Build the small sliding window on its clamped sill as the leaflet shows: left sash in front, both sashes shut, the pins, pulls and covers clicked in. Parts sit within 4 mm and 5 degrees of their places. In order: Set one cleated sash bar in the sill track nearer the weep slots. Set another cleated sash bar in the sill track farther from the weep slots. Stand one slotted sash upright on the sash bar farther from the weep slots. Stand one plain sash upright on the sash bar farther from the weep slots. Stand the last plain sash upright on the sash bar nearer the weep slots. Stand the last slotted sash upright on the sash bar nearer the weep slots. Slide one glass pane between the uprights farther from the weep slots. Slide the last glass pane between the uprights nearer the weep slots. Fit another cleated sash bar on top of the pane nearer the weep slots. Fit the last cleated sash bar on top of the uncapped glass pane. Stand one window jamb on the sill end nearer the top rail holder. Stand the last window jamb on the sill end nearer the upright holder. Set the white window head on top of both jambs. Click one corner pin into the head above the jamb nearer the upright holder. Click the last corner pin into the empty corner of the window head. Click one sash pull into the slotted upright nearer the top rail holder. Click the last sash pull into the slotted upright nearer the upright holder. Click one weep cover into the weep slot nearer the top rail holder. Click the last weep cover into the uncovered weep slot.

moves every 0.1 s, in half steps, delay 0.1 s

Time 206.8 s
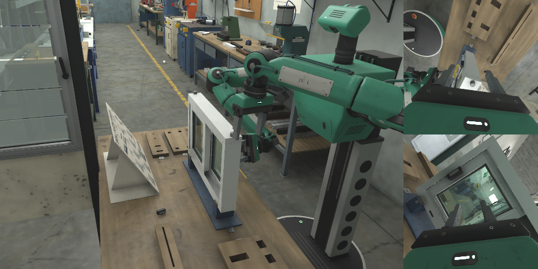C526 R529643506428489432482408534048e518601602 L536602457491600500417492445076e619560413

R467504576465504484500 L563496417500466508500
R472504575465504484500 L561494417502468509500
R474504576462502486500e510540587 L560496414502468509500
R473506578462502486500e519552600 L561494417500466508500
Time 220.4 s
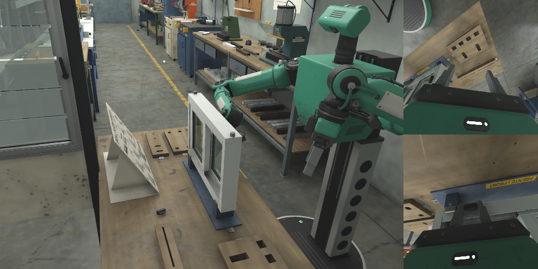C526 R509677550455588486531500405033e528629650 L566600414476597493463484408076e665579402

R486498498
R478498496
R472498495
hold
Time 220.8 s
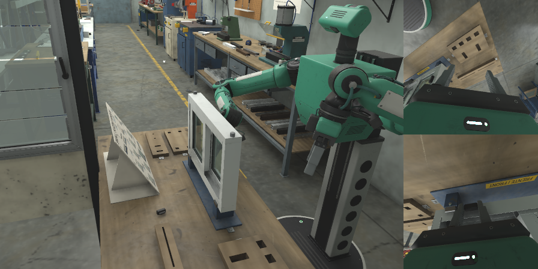C526 R509677550457589486531501405033e528629650 L567600414476597493463484409076e665579402

hold
R482498499
R491498502
R499498504
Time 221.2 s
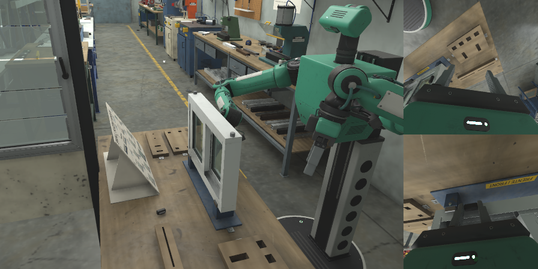C526 R509677550457589486531501405033e528629650 L567600414476597493463484409076e665579402

R505498505
R507498506
hold
hold
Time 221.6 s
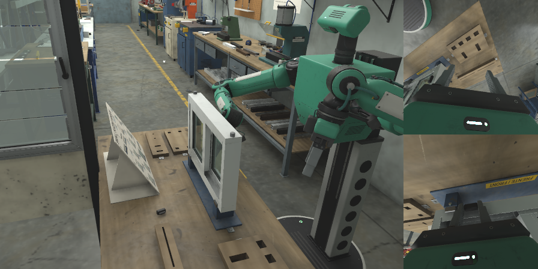C526 R509677550455588486531500405033e528629650 L566600414477597493463484408076e665579402

R503498503
R501498502500500500510
R501498502499500502509
hold
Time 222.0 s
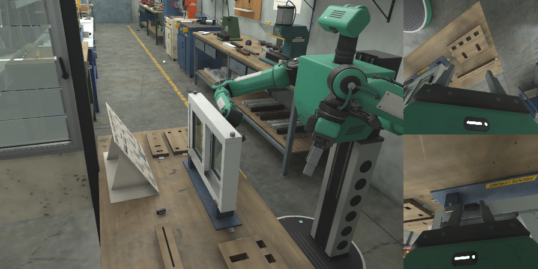C526 R509677550455588486531501405043e528629650 L566600414476597493463484409076e665579402

hold
R499500502
hold
hold
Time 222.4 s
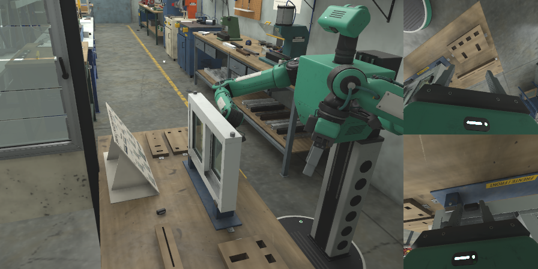C526 R509677550454588486531501405042e528630651 L566600414476597493463484408076e665579402

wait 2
R519488507e497492503 L494510513501506498500
R531480515e498488508 L487528527499512496472
R529472522501498498500 L478548544500520492500
R518468532502494499500 L473562555499528489500
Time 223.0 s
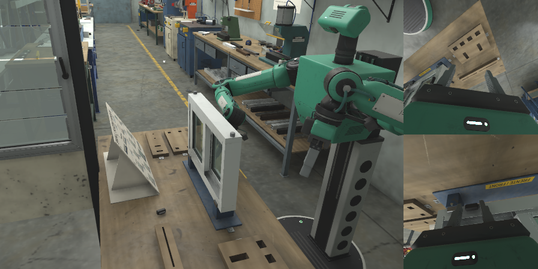C526 R512675551454588486531501405042e528628652 L565603416478597494459485410061e664579402

R503454552505490497500 L467572562499532487500
R491440572507486496500 L467574564499532487500e442486501
R482430584507482496500 L466572566501532490500
R479428588509480496500 L469572564501532490500
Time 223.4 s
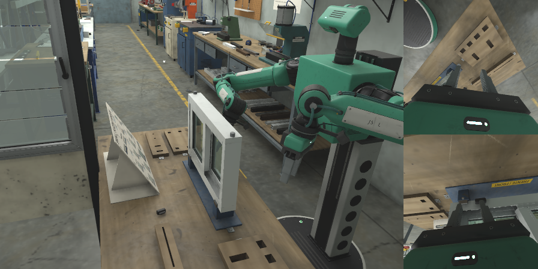C526 R513666561457589486537503407042e530621662 L558618428486599497439489421048e654577402

R478428589509482496500 L469574562501532488500
R479426588510482494500 L468572560501532488500
R477426587510482494500 L468568558501530490500e420500514
R479426586509482496500 L472562552498526491500e426500515
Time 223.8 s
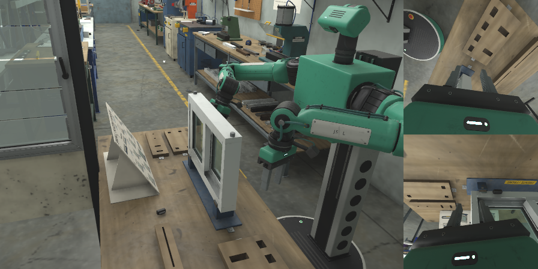C526 R508651580462591486550508414042e538609679 L551634441494600500422495438048e639577403

R481426586509482496500 L479548540500520494500e443500514
R481424586509480496500 L488530528501514496500
R482424584509480496500 L496514514501508498500
R484424585509482496500
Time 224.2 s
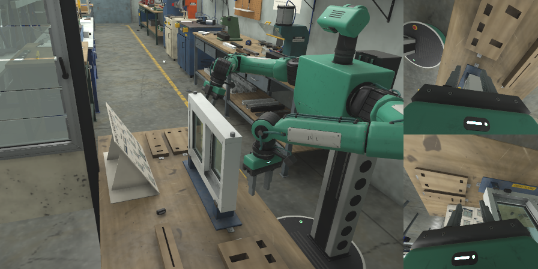C526 R504635598467593487562511422042e548600693 L546645450500600500413500451048e628577406

R484426585509482496500e540470535
R484424585509482496500e535474530
R484424585509482496500e530480520
R484426585509482496500e523486514
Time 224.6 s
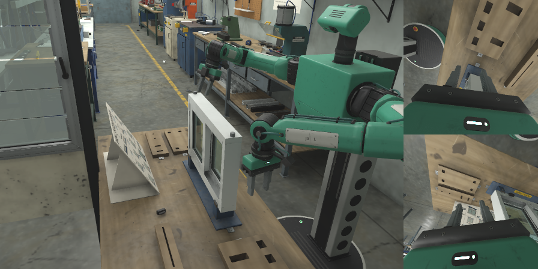C526 R500620616471595489572514432042e557593701 L545645450500600500412500452048e627577406

R484428583509482496500e518484511
R486434577509484496500
R490448560507488498500
R494466540504492499500
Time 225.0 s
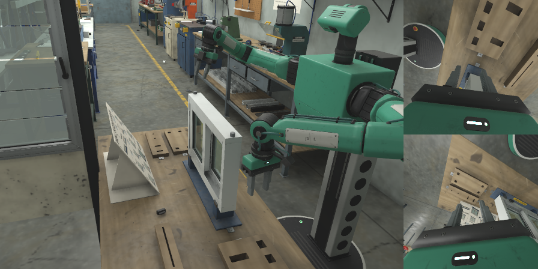C526 R496605633476597491581515443042e562590704 L545645450500600500412500452048e627577406

R499480520502496499500
hold
hold
hold
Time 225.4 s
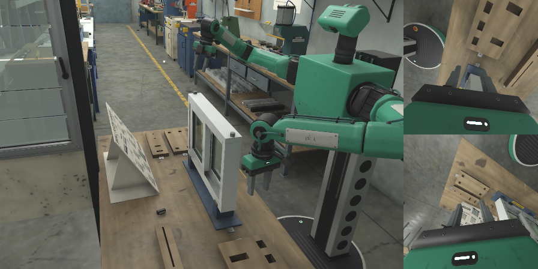C526 R495600639477597492583515447042e563590704 L545645450500600500412500452048e627577406

hold
hold
R503498497
hold
hold
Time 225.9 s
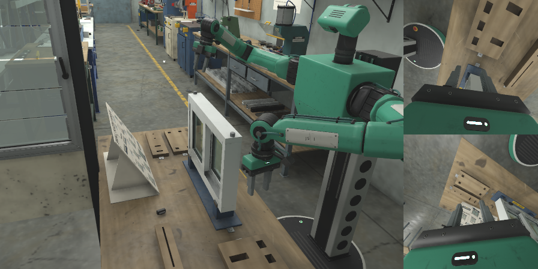C526 R495600638477597492583515447042e563590704 L545645450500600500412500452048e627577406

hold
B503502500
B511508500
B522517500
B533525499
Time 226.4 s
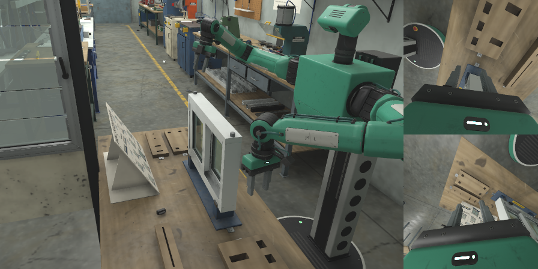C526 R494600638477597492583515446042e561590702 L545645449500600500412500452048e625577404

R497500487502500501500 B541531499
B547535500
R504498501 B549537500
B548536499
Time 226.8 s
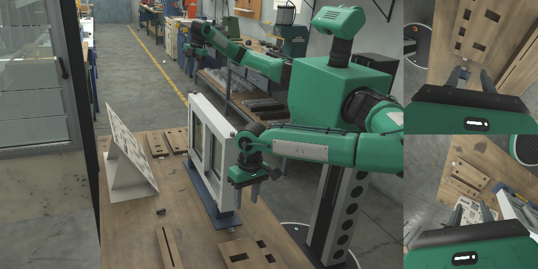C526 R482600620477597493583516447042e549590685 L532646432500600500412500452048e613577388

B543533499
B535527500
B525519500
B514510500
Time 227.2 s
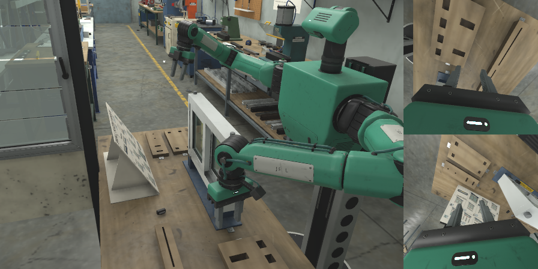C526 R469600601477597493583516446042e537590667 L519646413500600500412500452048e600577369

hold
hold
hold
hold
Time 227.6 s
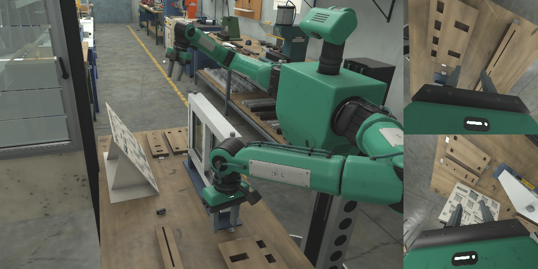C526 R467600598477597493583516446042e535590664 L517645410500600500412500452048e598577365

hold
hold
hold
hold
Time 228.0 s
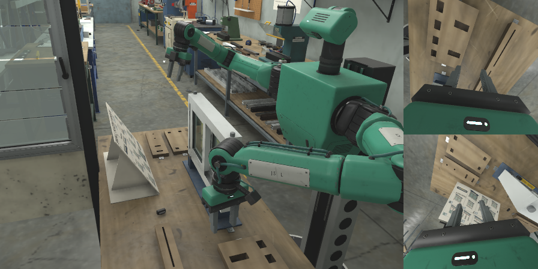C526 R466600598477597493583516446042e534590664 L516645410500600500412500452048e598577365

hold
hold
L490508516
L476520535
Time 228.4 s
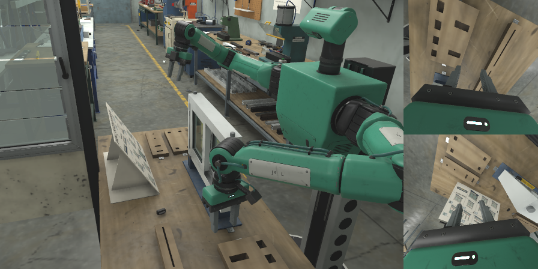C526 R467600598477597493583516446042e534590664 L516645410500600500412500452048e598577365

L458532557
L445540575
L441546584e401506546
L441546584
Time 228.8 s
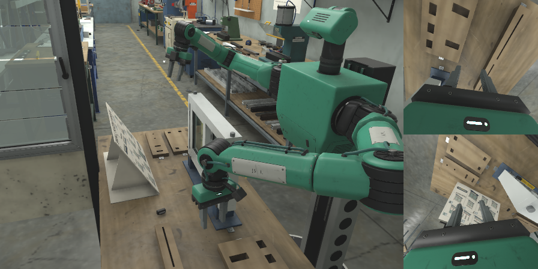C526 R467600598477597493583516446042e534590664 L508651421500600500412500452048e584578370

L441546584
L439544583
L439546583e415526565
L441546584e417526571
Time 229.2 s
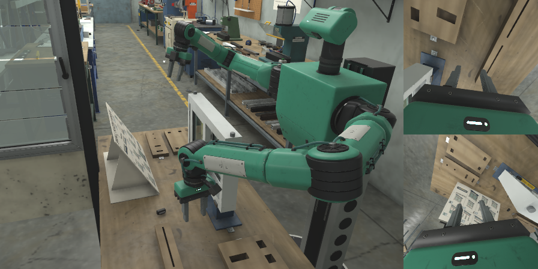C526 R467600598477597493583516446042e534590664 L495662439501600500412501452048e564582382

L441546584e420530578
L439546581e427534580
L439546581
L439546581
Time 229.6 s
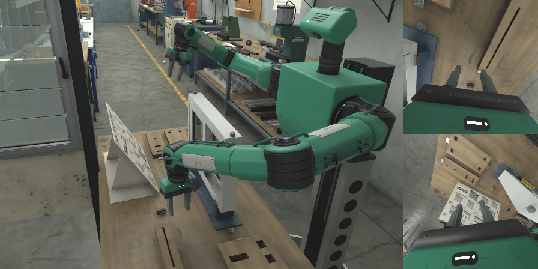C526 R467600598477597493583516446042e534590664 L481672457501600500412501452048e548588398

L442544580
L448540573499498502500e454538587
L459530555e467530572
L472520536e478518554
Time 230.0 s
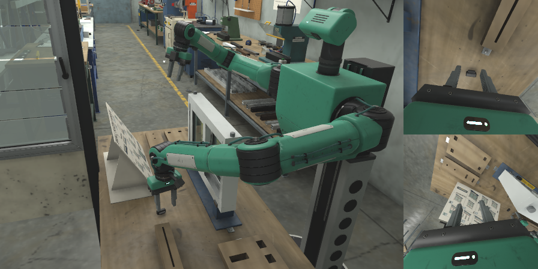C526 R466600598477597493583516446042e534590664 L469682474501600500412501452048e536597416

L487510517e491516527
Le497506510
hold
hold
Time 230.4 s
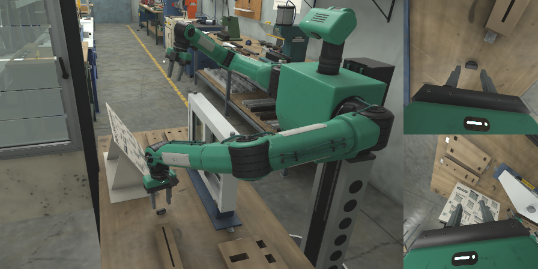C526 R467601598477597493583516446042e534590664 L465685480500600500413500451048e533600423

hold
hold
L503498497
hold
hold
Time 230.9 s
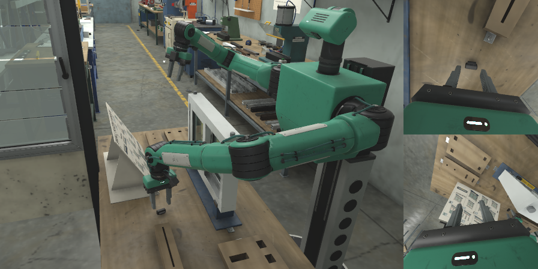C526 R467600598477597493583516446042e534590664 L465685479500600500413500451048e533599423

L502498499
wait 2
L501516498502498501500
L500532500501496502500
L500540500
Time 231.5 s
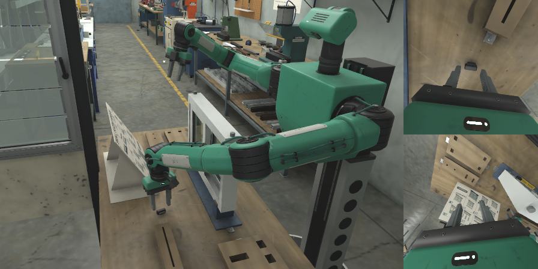C526 R467600598477597493583516446042e534590664 L465687479500600501413500451048e533600423

L502534501
L502520499
L502506499500500500500
hold
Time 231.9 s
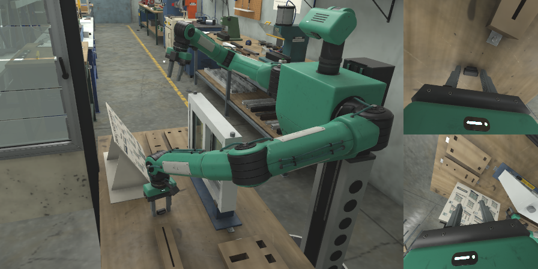C526 R466600598477597493583516446042e534590664 L464693479499600501413500450048e533605424

hold
L502498499500500500476
hold
hold
hold
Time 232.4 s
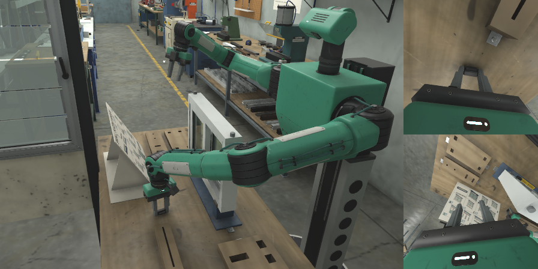C526 R467600598477597493583516446042e534590664 L464693479500600501413500450033e533605424

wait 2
L502480499
L503462497e502476494
L510454486500504500500e502470486
L522460473500508500500e510472470
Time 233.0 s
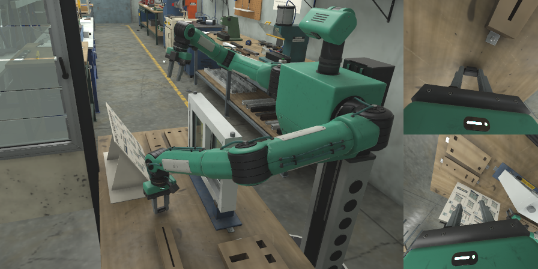C526 R466600598477597493583516446042e534590664 L464690479499600501413500450033e533602423

L538466448500514500500e523476444
L550470426500520500500e542474420
L563476415501524498500e549476414
L569478417501524498500e553478417
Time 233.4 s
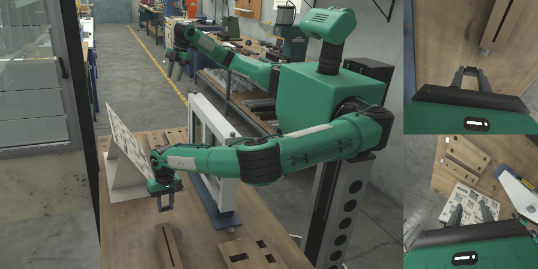C526 R466600598477597493583516446042e534590664 L471682469499600500409499459033e539596411

L579482428500522500500e558482420
L588482440500522500500e561482425
Re500494500 L597482453501524498500e563478432
L603486461501524498500e561482440
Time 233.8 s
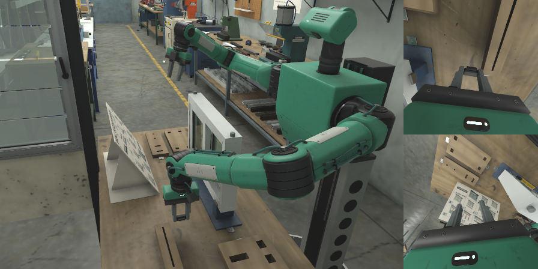C526 R466600598477597493583516446042e535589664 L487678454499600501403499475033e551591393

Re493506496 L607486470500524500500
L607484476500524500500
L610488483501522498500e561488456
L608488489501522498500
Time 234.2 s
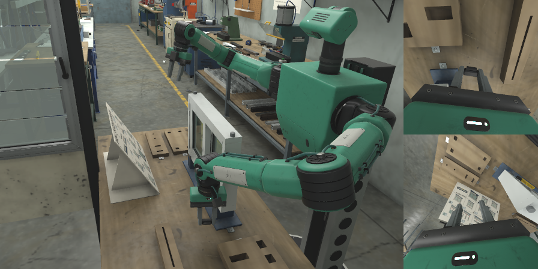C526 R467601598477597493583516446042e534590664 L509676447499600501400499492033e566588380

L608492497500524500500
L611494504500524500500
L607500520501522498500e534498480
L601508535501522498500
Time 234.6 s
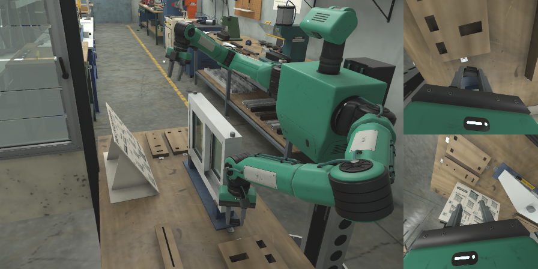C526 R467600598477597493583516446042e534589664 L532674446499600501400499509033e579586372

L587518554498524499500
L574526571498524499500
L556534585500524500500
L540538591501522498500
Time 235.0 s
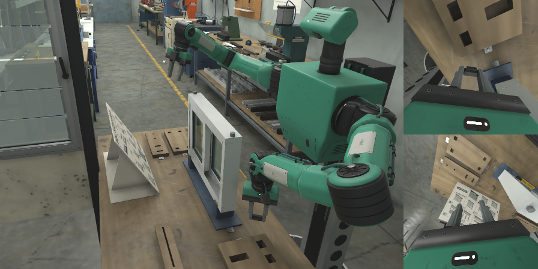C526 R467600598477597493583516446042e534590664 L550677457499600500404499526033e575589374

L526538590500522500500e405542572
L515534585502520501500e416540577
L508528566502516501500
L505518543502510501500
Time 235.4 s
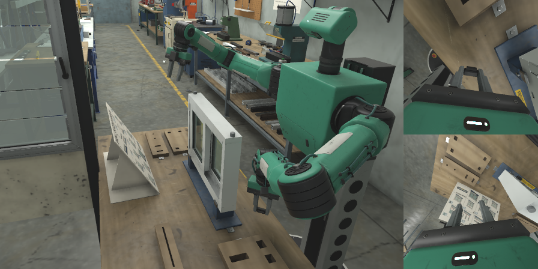C526 R466600598477597493583516446042e534590664 L556686476500600500409500541033e556598388

L503508519
hold
L501500498500500500500
hold
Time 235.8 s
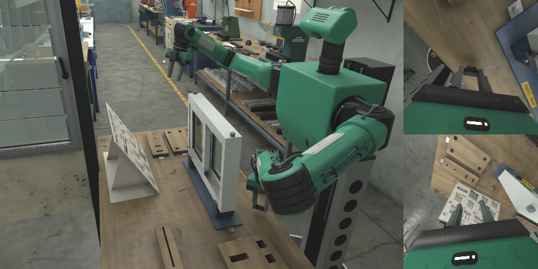C526 R467600598477597493583516446042e534590664 L557688482500600501411499545033e551602394

L502500501
L502508499
L502518499
L502524499
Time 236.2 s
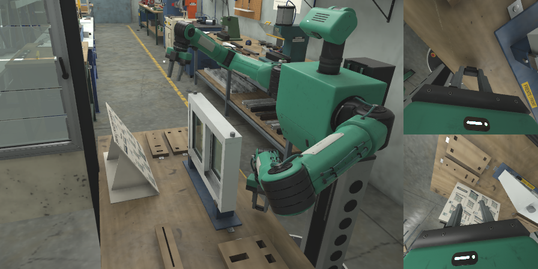C526 R467600598477597493583516446042e534590664 L556689482500600501411499546033e551602394

L502524499
hold
L502504499
hold
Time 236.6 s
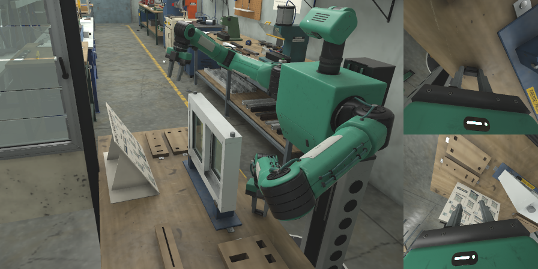C526 R467600598477597493583516446042e534590664 L556693482500600501411500545033e551605395

hold
L502500499500500500515
hold
hold
hold
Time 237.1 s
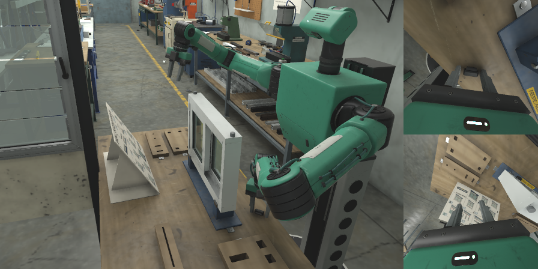C526 R467600598477597493583516446042e534590664 L556694482500600501411500545048e551605395

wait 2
L502486501
L502474501
L502470499
L501474498
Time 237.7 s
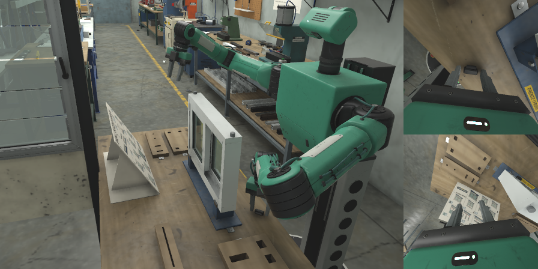C526 R467600598477597493583516446042e534590664 L556691482500600501411499546048e551604394

L502484499
hold
L502498499
hold
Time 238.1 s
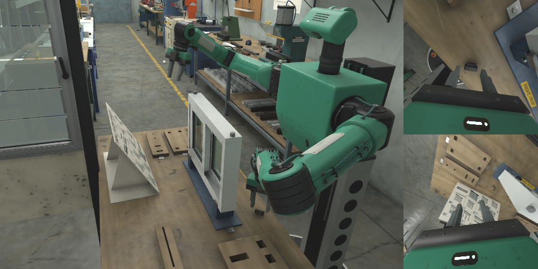C526 R467600598477597493583516446042e534590664 L556688482500600501411500545048e551602394

hold
B494496500
B483488500
B471479500
B462471500
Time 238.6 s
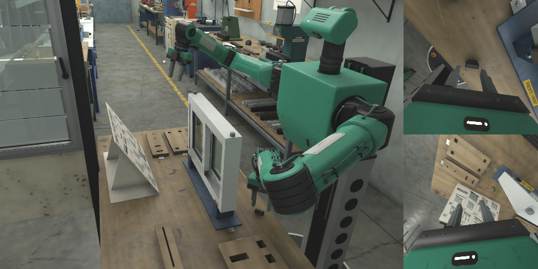C526 R469601601477597493583516446042e537590667 L559688485500600501411500545048e553601397

B455466500
B451464500
B451464500
B455466500
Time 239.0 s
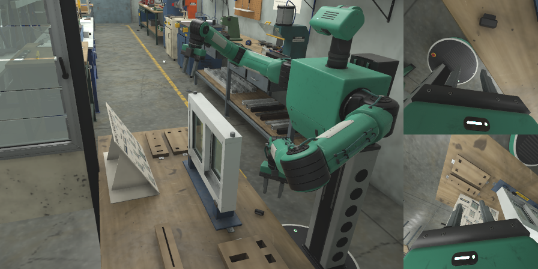C526 R484600623477597492583516446042e550590685 L574687506500600501411500546048e566601415

B461471500
B470478500
B481486500
B492494500
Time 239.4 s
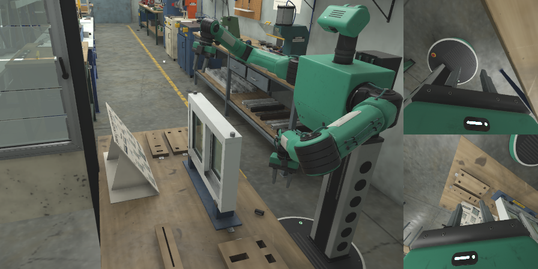C526 R495600638477597492583516446042e561590702 L585687521500600500411499545048e579601432

hold
hold
hold
hold
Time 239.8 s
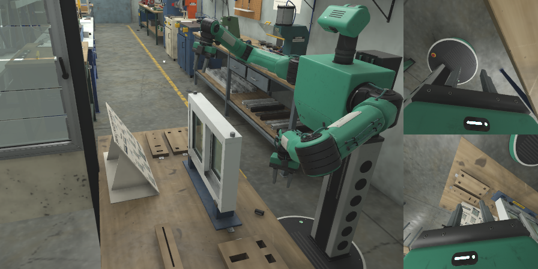C526 R495601637477597493583516446042e563590703 L585688521500600501411500545048e580601434

hold
hold
hold
hold
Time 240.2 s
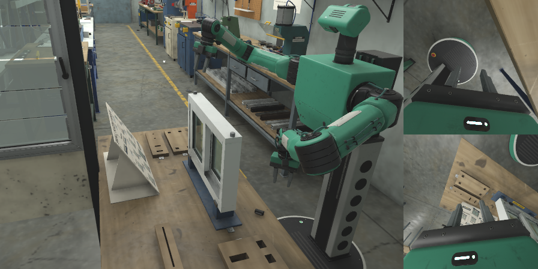C526 R496600639477597493583516446042e563590704 L585687522500600501411499546048e580601434

hold
R505498497 L503496497
R511506482 L498486483501494502500
R518518461498500499500 L495472465501484502500
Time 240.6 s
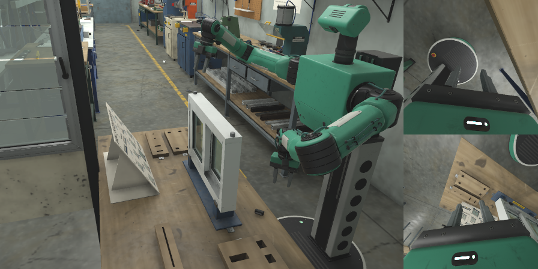C526 R496601638477597493583516446042e563590704 L585687521500600501411499545048e580601434

R529532437496498501500 L489454441501474502500
R536542418494498500500 L485440424503468505500
R540546409494498500500 L481432416502464507500
R541548407494498500500 L481432414503462505500
